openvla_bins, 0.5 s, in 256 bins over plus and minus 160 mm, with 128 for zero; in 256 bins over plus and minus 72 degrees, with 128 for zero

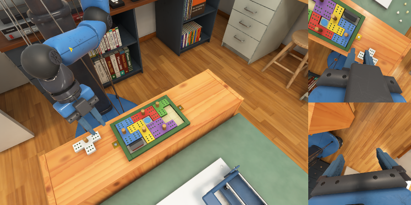R -493 256 397, 5 59 80, -22 79 -57, 94. L -175 70 512, 31 72 63, -64 64 -42, 27. Base. Camera 530, -5 -58 -81

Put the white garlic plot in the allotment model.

128 128 128 128 128 128 255 86 148 140 129 134 139 82 128 128 128
